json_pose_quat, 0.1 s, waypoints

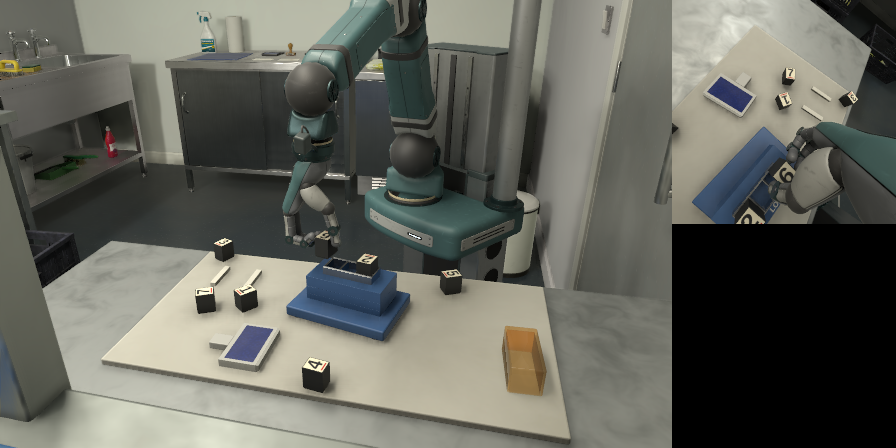R 481 241 949, -26 54 -80, 36 -71 -60, 15, tips 15 38 123, 23 67 95, 5 69 100. Base. Camera 915 849 1321, -54 -73 -41, -80 60 -2
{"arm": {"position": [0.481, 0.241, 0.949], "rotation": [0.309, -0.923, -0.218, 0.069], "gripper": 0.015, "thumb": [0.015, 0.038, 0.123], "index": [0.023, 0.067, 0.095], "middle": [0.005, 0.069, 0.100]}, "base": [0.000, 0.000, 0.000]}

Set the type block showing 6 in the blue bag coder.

{"arm": {"position": [0.468, 0.247, 0.942], "rotation": [0.308, -0.917, -0.242, 0.077], "gripper": 0.001, "thumb": [0.016, 0.047, 0.120], "index": [0.023, 0.065, 0.095], "middle": [0.005, 0.067, 0.100]}}
